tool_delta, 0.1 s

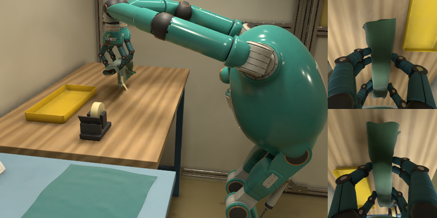R -183 359 1538, 0 100 0, 98 0 -18, 39, tips 0 -29 145, 12 27 147, -12 27 146. L -203 360 1438, -1 100 0, -98 0 19, 39, tips 0 26 145, 12 -29 147, -12 -29 147. Base. Camera 1364, 1 36 93, 100 -3 0

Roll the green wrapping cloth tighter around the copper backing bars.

R500501498500500500486t500525491i500480494m500480494 L500499498500500500485t500474490i500521494m500521494 B501500500
